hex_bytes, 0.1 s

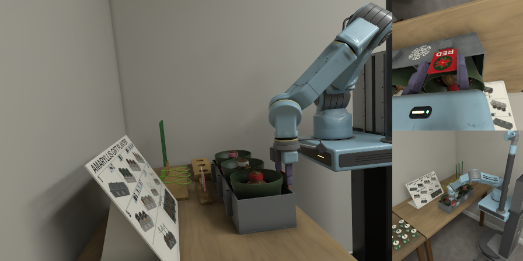R 236 254 715, 0 100 -1, 8 -1 -100, 58. Base. Camera 369, -1 12 99, 100 9 0

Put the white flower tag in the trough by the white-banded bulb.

7F37F875680080080030D800800800
